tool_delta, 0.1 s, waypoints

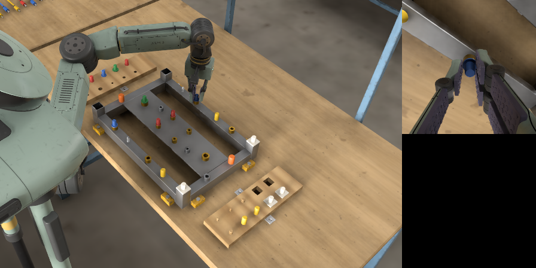R 56 1071 1169, 0 100 0, -97 0 22, 16. Base. Camera 1146, 5 73 68, 100 -6 0

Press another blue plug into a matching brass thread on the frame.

R501500498500500501505 B500500500
